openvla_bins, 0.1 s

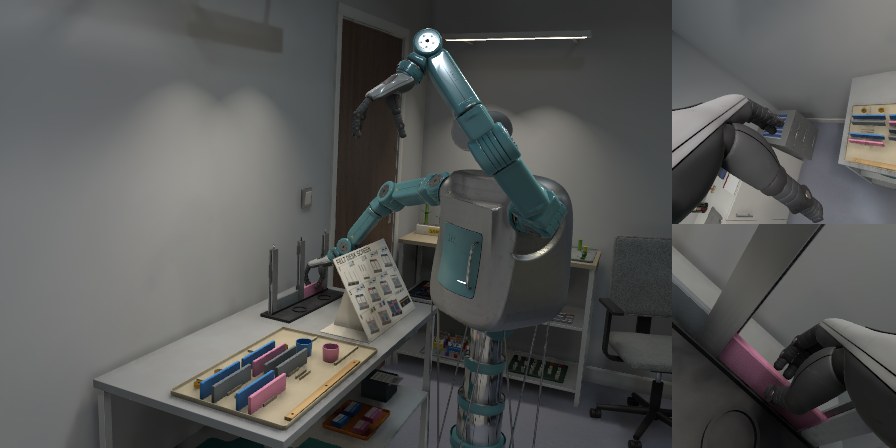R -95 245 2418, -21 95 22, -89 -28 36, 21, tips 16 30 124, 22 67 125, 4 65 124. L 102 -212 1387, -3 98 19, 94 -3 35, 96, tips 15 12 123, 21 -106 124, 4 -106 125. Base. Camera 750, 4 -98 -18

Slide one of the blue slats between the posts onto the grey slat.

128 128 128 128 128 128 76 128 127 128 128 128 128 128 128 128 128 128 128 128 128 128 255 128 128 128 128 128 128 128 128 128 128 128 128
